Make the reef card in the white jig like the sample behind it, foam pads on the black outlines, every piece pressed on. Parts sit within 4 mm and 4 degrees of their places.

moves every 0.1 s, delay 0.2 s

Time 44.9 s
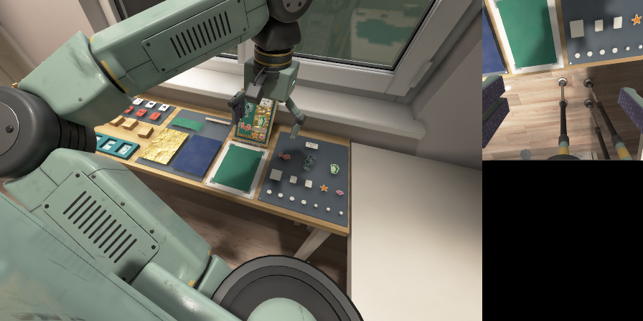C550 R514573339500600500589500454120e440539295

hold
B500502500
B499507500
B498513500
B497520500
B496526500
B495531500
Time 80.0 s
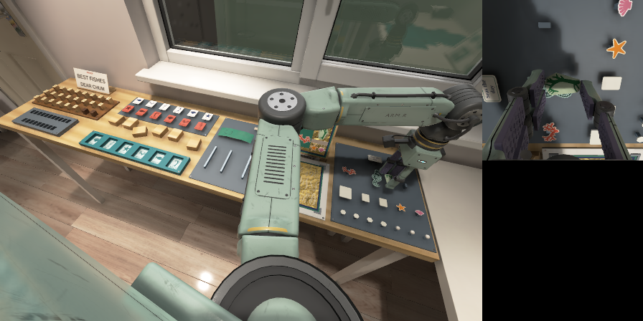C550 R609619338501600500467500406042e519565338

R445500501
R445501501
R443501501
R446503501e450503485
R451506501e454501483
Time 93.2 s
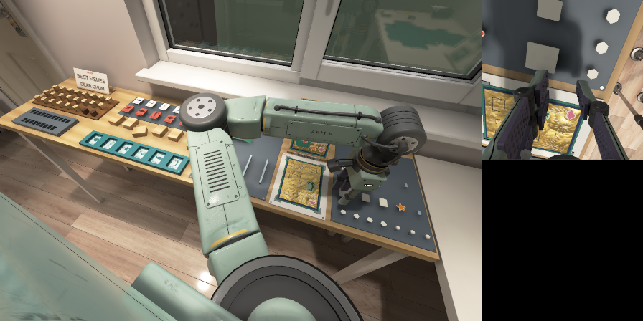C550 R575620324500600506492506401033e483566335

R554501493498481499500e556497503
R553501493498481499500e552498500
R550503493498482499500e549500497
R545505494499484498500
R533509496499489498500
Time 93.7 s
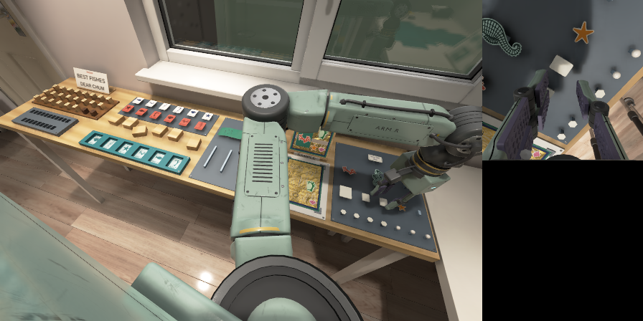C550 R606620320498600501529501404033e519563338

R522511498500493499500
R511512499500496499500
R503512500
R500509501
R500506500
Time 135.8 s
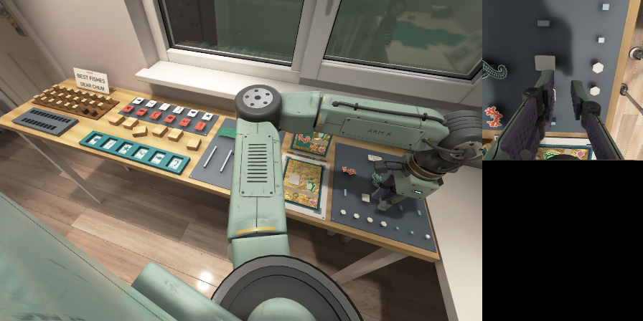C550 R603619315501600503468503405020e516563338

R541502468e548501490
R536505472499501500500e542503489
R527507479e530504491
R518509486499500499500e519506494
R509511493e507505498
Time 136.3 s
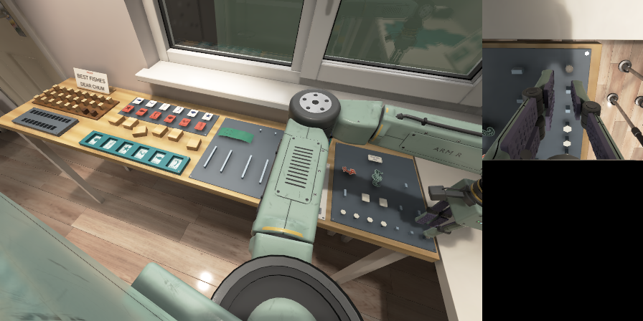C550 R621621300499600501467500406020e537563334

R503511498e502507500
R500509500500500500500e501505500
R499506500
hold
R500501500
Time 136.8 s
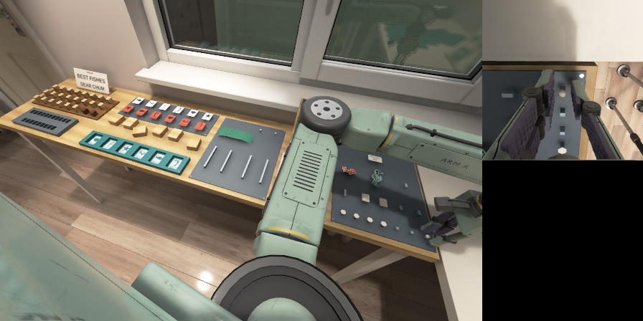C550 R625626297500600500467500405020e542566332

hold
hold
hold
R500500500500500500489
hold
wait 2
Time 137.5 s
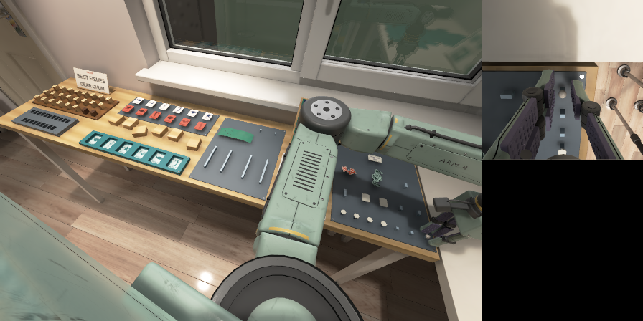C550 R625626297500600500467500405014e542566333

hold
hold
R500498500
R500493500
R496489503
R490487508
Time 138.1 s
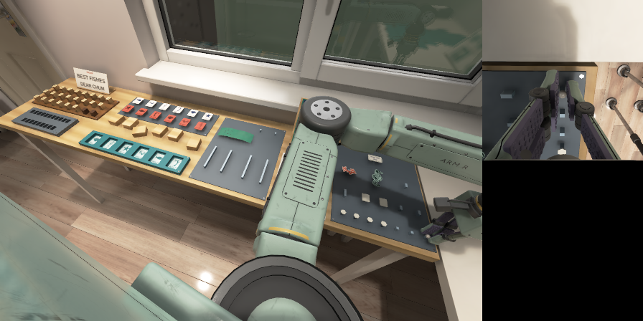C550 R625625297500600500467500405009e542566332

R482488515
R473491523e469495509
R464494530e457496511
R458496535e451498510
R456498537e448502508
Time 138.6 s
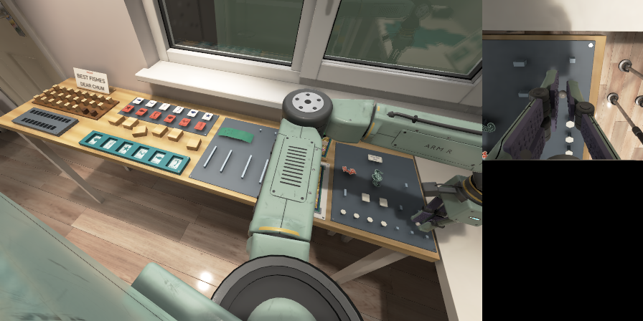C550 R616620305500600500467500405009e533564335

R455500537e447504505
R455501537e449502501
R455500537e450501498
R455500537e452503495
R456501536e453504493
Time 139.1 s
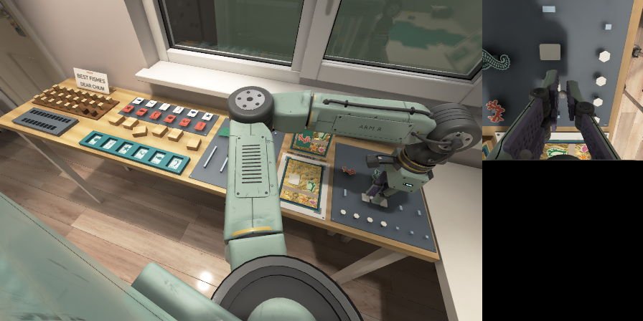C550 R590619326500600500467500405009e501564338

R458504534e458506492
R462505532e463506491
R468510527e470505491
R476515520
R486515511
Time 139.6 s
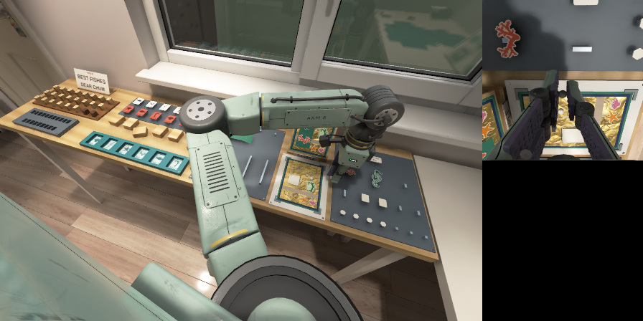C550 R570621342500600500467500405009e482567335

R494514504
R499511501
R501507500
R501503500
hold
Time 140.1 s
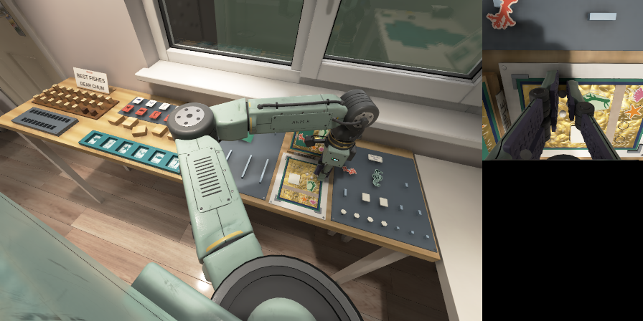C550 R565627346500600500467500405009e476570333

hold
hold
R500500500500500500507
hold
hold
hold
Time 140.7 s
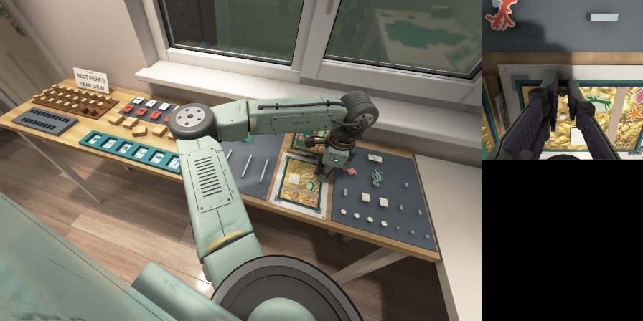C550 R565628346500600500467500405016e476571333

R500498500
R500493500
R500491500
hold
hold
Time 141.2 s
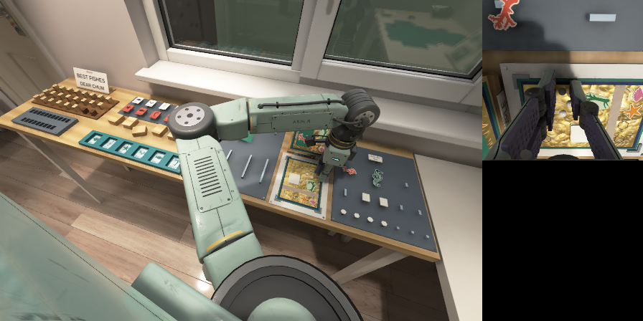C550 R565626346500600500467500405016e476570333

hold
R498500505504500498500
R497500510508500497500e490495496
R498501508507500498500
R499504504503500499500
